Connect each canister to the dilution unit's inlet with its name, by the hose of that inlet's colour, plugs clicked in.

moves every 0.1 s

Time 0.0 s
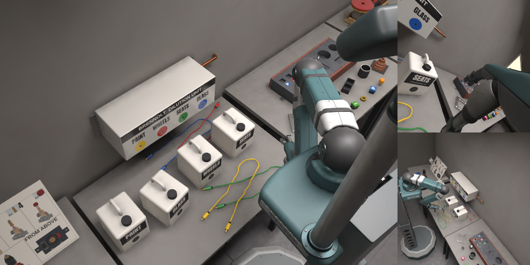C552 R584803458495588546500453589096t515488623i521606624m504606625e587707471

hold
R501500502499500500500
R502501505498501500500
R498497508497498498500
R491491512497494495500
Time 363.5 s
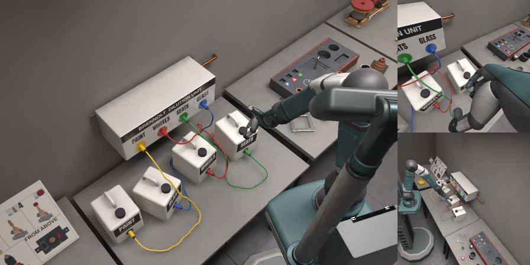C552 R544778465446583485527534590032t516514608i516579609m506544574e595655402

done
